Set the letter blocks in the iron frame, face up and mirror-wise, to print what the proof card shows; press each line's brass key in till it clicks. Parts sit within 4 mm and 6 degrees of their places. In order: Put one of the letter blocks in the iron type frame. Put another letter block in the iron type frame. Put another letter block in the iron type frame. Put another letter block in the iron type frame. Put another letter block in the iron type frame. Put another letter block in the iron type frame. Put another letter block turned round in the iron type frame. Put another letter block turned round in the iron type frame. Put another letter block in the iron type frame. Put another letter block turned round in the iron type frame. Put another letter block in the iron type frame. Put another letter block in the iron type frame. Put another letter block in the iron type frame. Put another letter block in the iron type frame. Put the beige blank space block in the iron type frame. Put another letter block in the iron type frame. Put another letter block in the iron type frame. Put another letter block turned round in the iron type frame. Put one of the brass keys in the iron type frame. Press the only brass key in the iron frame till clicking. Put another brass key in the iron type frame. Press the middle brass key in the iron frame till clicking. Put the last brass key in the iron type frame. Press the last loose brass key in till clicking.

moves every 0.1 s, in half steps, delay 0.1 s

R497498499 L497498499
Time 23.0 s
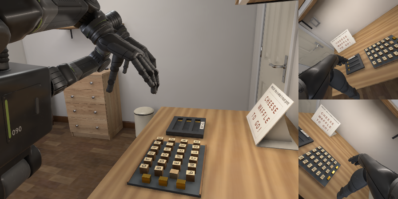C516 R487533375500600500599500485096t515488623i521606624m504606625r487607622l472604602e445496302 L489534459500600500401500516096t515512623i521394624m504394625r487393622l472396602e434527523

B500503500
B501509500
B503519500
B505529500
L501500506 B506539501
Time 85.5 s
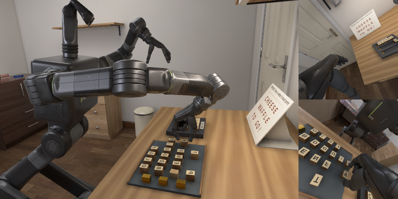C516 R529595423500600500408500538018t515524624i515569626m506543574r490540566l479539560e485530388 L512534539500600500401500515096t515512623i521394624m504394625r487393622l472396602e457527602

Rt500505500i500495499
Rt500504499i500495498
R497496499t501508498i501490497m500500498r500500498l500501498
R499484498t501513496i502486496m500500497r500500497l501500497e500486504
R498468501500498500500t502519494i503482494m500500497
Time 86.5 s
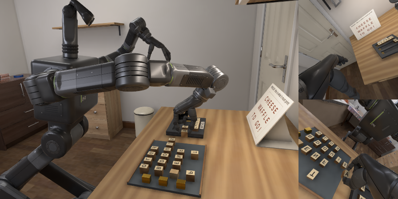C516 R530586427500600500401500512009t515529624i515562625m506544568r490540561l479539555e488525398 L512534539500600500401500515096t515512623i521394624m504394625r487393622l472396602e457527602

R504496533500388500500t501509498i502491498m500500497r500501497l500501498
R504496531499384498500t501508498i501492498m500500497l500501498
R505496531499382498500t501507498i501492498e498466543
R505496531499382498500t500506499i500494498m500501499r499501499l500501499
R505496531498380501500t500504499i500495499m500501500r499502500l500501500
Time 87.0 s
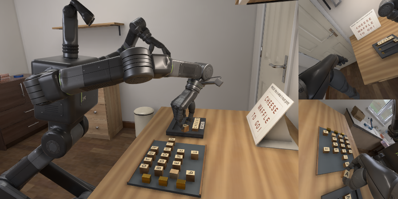C516 R532586435501600500429501430010t515528624i516563626m506544564r490541557l479540552e489520409 L512534539500600500401500515096t515512623i521394624m504394625r487393622l472396602e457527602

R505498531498382501500m500500502r500501501l500500501
R506498532500380500500l500500502
R505498535500382500500r500500502
R507498539500382500500i501496498m500500502
R506498541500382500500t500504500l501499501e485468472
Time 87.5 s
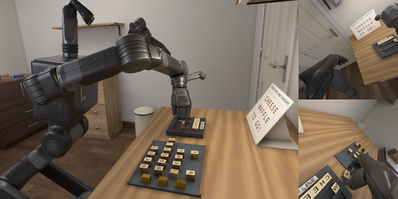C516 R533586443500600500516500401011t515528624i515563626m507544566r490542559l478541553e486512407 L512534539500600500401500515096t515512623i521394624m504394625r487393622l472396602e457527602

R508500545500384500500i500496499m500500502r500499501l501499501e484472466
R509500547502392499500t501508498i501493498
R509504549502402499500t501513496i501488497m500500499r500500499l500500499
R508508540502420499500t501511497m500500497r500501498l500501498
R505512529500440500500t501510497i502490497r500501497
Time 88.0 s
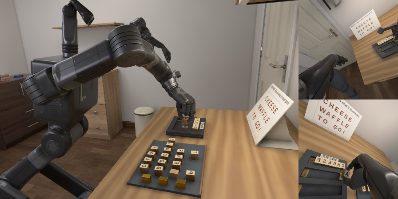C516 R536586454500600499586500449009t515529624i515563625m507544567r490541560l479540554e483508399 L512534539500600500401500515096t515512623i521394624m504394625r487393622l472396602e457527602

R502510514500466500500t501509498m500501497l500501498
R500504504t500508498i501491498r500501498
R499500498502498499500l500501499
Rt501509498
Rt501508498m500500499
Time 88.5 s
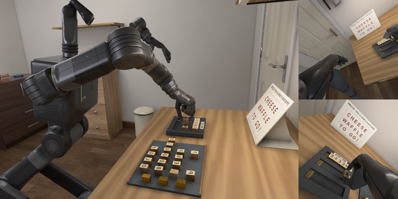C516 R537588457500600499595500469010t515529624i515563626m507545563r490543557l478542551e483509397 L512534539500600500401500515096t515512623i521394624m504394625r487393622l472396602e457527602

R497504499t501505499i501494498m500500501
R498518501t501504499i501495499r500500501l501499501
R499528503t500503499i501496499m500499503r500499502l501499502
R500530500t500504499m500499504r500499503l501499503
R498522496
